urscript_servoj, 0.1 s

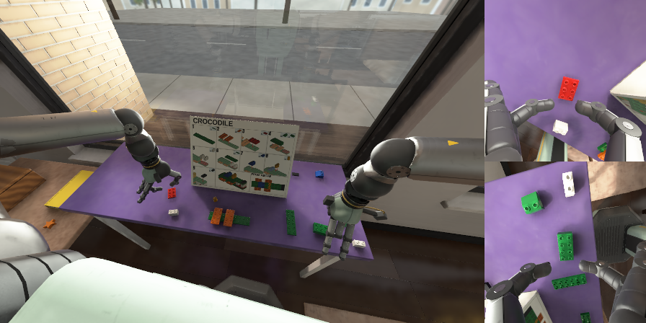R joints 117 46 -126 130 -66 4 -6, 407 -222 77, 0 0 -100, -100 8 0, 38, tips 0 -29 129, 23 103 129, 0 27 131, -23 103 129. L joints 113 71 -126 115 -75 1 -98, 428 400 49, -1 0 -100, 64 -77 0, 29, tips 0 23 129, 23 -100 131, 0 -23 131, -23 -100 131. Torso joints 594. Base. Camera 132 18 610, 66 15 -73, 21 -98 0
servoj([2.0363, 0.7956, -2.1973, 2.2624, -1.1520, 0.0752, -0.1075]) # right
rq_move(177) # right
set_thumb([0.000, -0.029, 0.129]) # right
set_index([0.023, 0.103, 0.129]) # right
set_middle([0.000, 0.027, 0.131]) # right
set_ring([-0.023, 0.103, 0.129]) # right
servoj([1.9784, 1.2360, -2.1992, 2.0096, -1.3004, 0.0219, -1.7175]) # left
rq_move(197) # left
set_thumb([0.000, 0.023, 0.129]) # left
set_index([0.023, -0.100, 0.131]) # left
set_middle([0.000, -0.023, 0.131]) # left
set_ring([-0.023, -0.100, 0.131]) # left
set_torso([0.594])
set_base([0.000, 0.000, 0.0000])

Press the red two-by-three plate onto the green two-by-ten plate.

servoj([1.9713, 1.2179, -2.1974, 1.9996, -1.2971, 0.0240, -1.8734]) # left
rq_move(169) # left
set_thumb([0.000, 0.031, 0.130]) # left
set_index([0.023, -0.104, 0.128]) # left
set_middle([0.000, -0.029, 0.131]) # left
set_ring([-0.023, -0.104, 0.128]) # left
set_base([0.000, 0.000, -0.0002])
